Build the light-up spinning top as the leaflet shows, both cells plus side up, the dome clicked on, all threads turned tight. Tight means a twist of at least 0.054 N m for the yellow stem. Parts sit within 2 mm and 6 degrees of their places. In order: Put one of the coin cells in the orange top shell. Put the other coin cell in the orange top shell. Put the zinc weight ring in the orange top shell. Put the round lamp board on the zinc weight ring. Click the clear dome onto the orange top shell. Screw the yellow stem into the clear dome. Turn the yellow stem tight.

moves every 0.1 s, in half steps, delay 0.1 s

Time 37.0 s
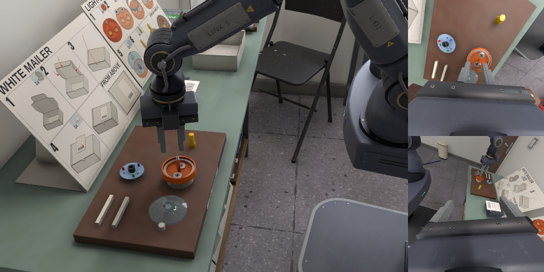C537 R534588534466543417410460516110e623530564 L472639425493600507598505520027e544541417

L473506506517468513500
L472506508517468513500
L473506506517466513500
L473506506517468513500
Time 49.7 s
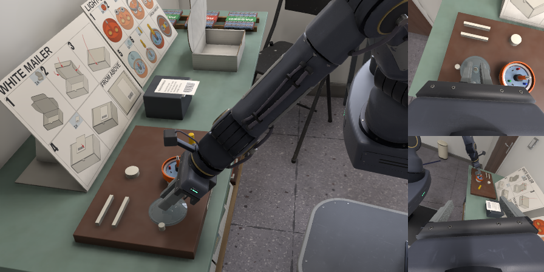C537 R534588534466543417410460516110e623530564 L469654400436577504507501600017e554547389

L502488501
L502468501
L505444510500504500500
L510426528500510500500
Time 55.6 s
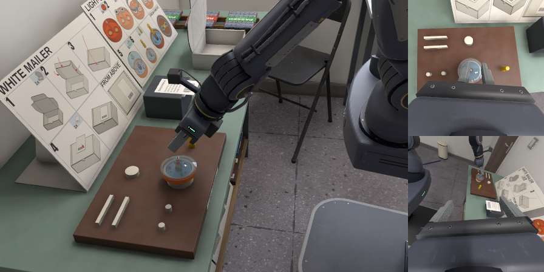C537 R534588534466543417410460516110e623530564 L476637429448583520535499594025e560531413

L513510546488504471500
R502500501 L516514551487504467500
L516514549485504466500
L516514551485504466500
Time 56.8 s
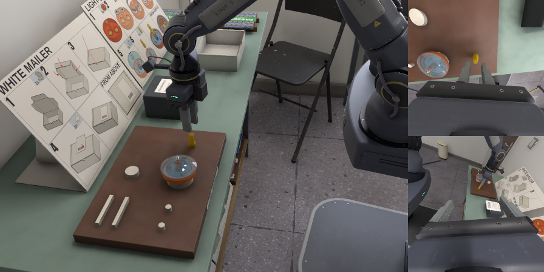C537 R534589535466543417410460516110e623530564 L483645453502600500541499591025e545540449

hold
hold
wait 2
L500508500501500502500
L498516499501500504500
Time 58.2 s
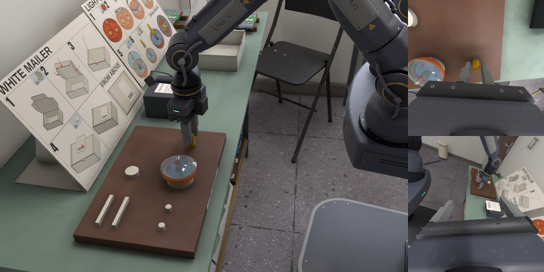C537 R534588534466543417410460516110e623530564 L482654453500600500542500591025e541543450

hold
L500498500500500500475
hold
L502500499
L502500499
hold
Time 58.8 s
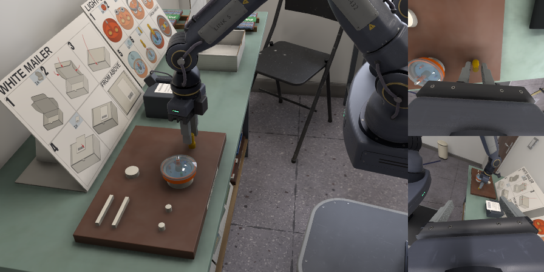C537 R534588534466543417410460516110e623530564 L482654453500600500542500591021e541544450

hold
hold
hold
L501486496
L501466490
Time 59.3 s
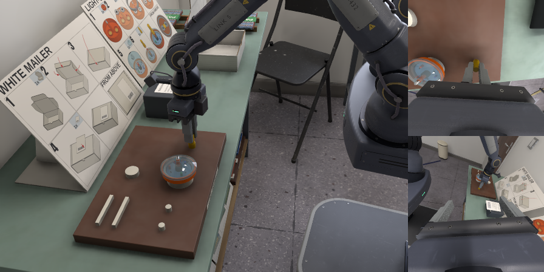C537 R534589534466543417410460516110e623530564 L482654453500600500542500591013e541543450

L495450467
L487444433
L483444411
L482444402
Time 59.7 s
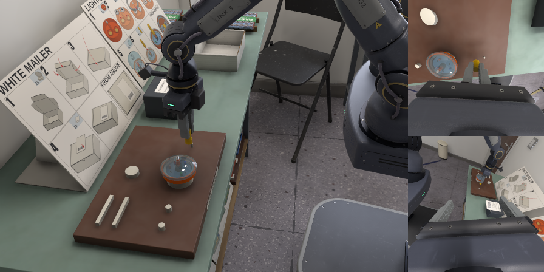C537 R534588534466543417410460516110e623530564 L480643442500600500541500591013e544539443

L482448409
L484454416
L490474438
L495500469
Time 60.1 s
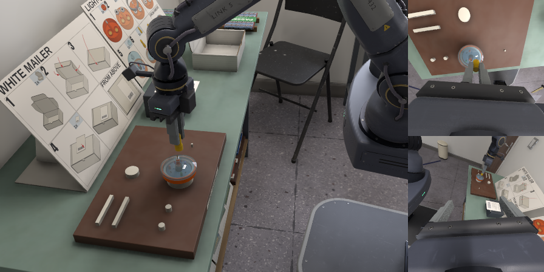C537 R534588534466543417410460516110e623530564 L476635426500600500542500591013e545538436

L499512491
L502510501
hold
hold
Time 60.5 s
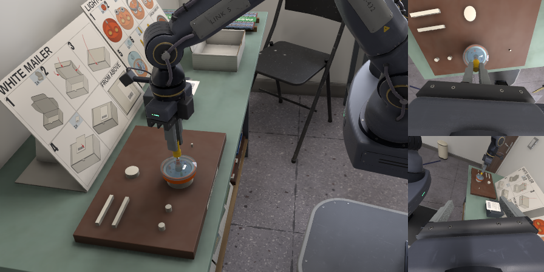C537 R534589534466543417410460516110e623530564 L476636424500600500542500591013e543539435

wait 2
L502500499
L503504497499500502500
L503506497
L502506499
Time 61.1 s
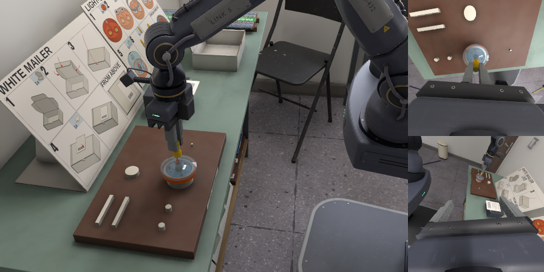C537 R534588534466543417410460516110e623530564 L476637424499600500542500591013e543539435

L502508501
L502510499
L502506499
L502498499
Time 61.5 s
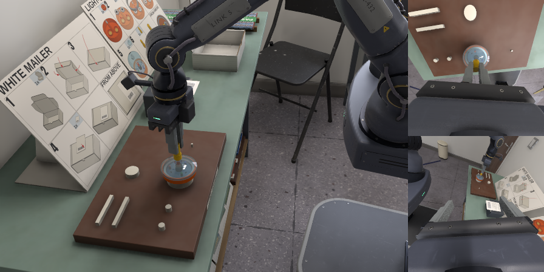C537 R534588534466543417410460516110e623530564 L476638424499600500542500591013e543540435

hold
hold
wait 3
L502502501498516499500
L502504501498536499500
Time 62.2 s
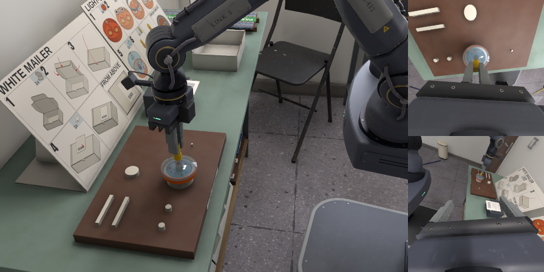C537 R534588534466543417410460516110e623530564 L476638424499600500542500591013e543540435

L502504499500566500500
L502504499500592500500
L502504499500606500500
L502504499500610500500
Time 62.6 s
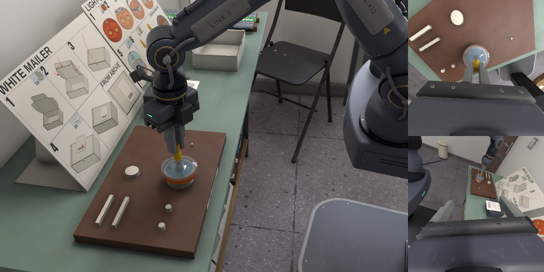C537 R535588534466543417410460516110e623530564 L476638424499600499581501559013e543539430

L501504498500610500500
L501504498500610500500
L501504498500610500500
L501504498500612500500
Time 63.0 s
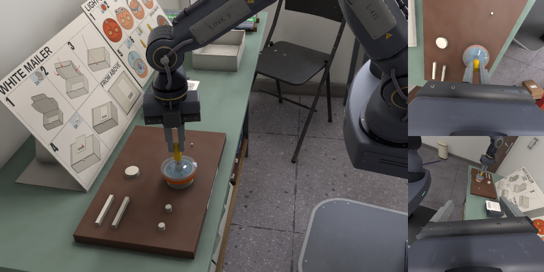C537 R535588534466543417410460516110e623530564 L476638424499600500600501495013e544539426

L501504498499610502500
L501504498499612502500
L500504500499612502500
L500504500500610500500
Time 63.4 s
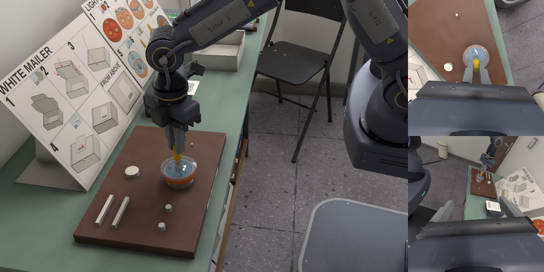C537 R535588534466543417410460516110e623530564 L477638424499600500561501420013e544540419

L498504499500612500500
L500504500499612502500
L499504502499610502500
L499504502499610502500
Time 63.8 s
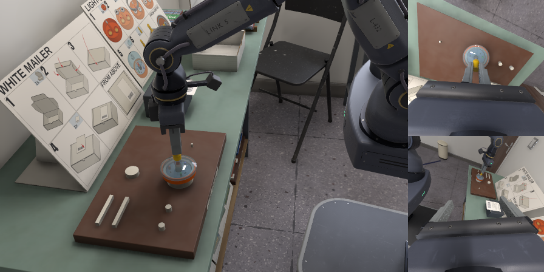C537 R534588534466543417410460516110e623530564 L477638423500600500486500401013e544541414

L499504502500610500500
L499504502502614501500
L499504502502612501500
L501504502501612502500
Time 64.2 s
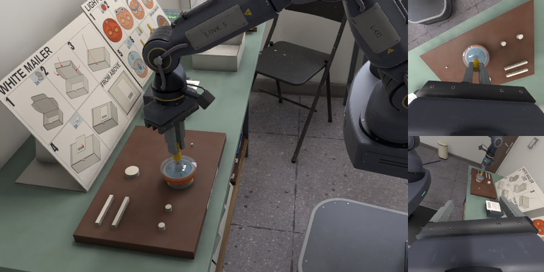C537 R534588534466543417410460516110e623530564 L476638423500600500428500431013e544542411

L501504502499612502500
L501504502500610500500
L501504502500612500500
L501504502502610501500
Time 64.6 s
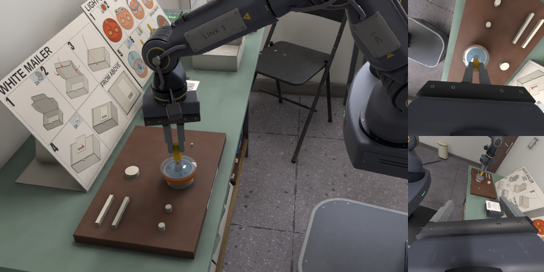C537 R534588534466543417410460516110e623530564 L476638423500600500400500502013e544544407

L503504503502612501500
L503504503500612500500
L503504503500610500500
L504504501500610500500
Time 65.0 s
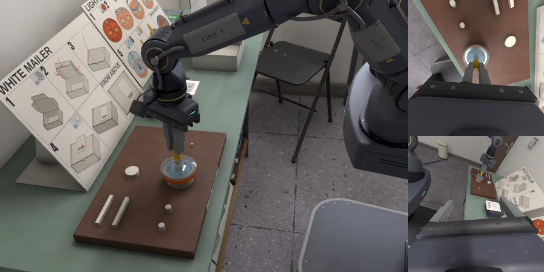C537 R534588534466543417410460516110e623530564 L476638423500600499437500577013e544546403

L504504501500612500500e498518472
L504504501500606500500
L504504501501570498500
hold
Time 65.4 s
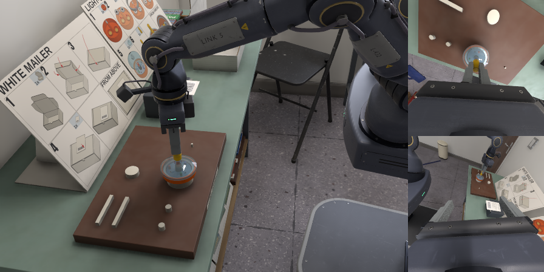C537 R534588534466543417410460516110e623530564 L476639424499600499505501600013e544549398

L504504499500506500500
hold
hold
L504502499500500500510
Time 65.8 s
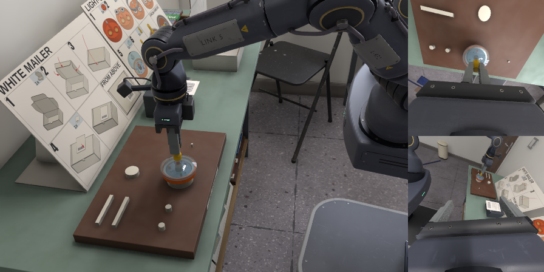C537 R534588534466543417410460516110e623530564 L476639424499600500511500599013e544549398

L504500499
hold
L502498501500492500500
L502498501500456500500
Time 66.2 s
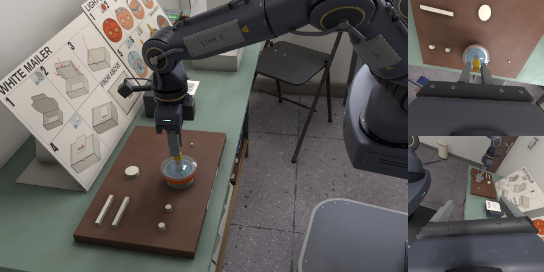C537 R534588534466543417410460516110e623530564 L476639423499600500509500600023e544549398

L502498501500414500500
L502498501502390501500
L500496500502386501500
L502496501500388500500
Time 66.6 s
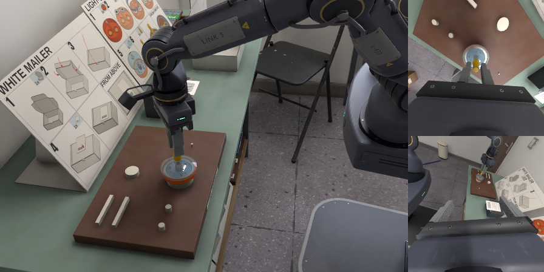C537 R534588534466543417410460516110e623530564 L476639423499600500452500588023e544547401

L502498501500388500500
L502500501500386500500
L502500501500386500500
L502498501500388500500
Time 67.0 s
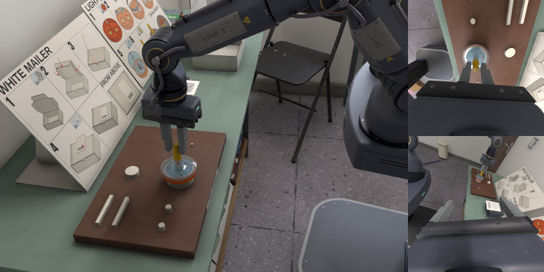C537 R534588534466543417410460516110e623530564 L476639423500600500404500527023e544545405

L502498501499386502500
L502498501499388502500
L502498499500388500500
L502498499502386501500
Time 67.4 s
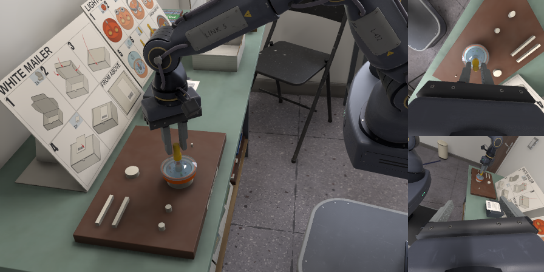C537 R534588534466543417410460516110e623530564 L476639424499600499419499442023e544542411

L502498501502384501500
L502498501502386501500
L502498501500386500500
L502498499500386500500
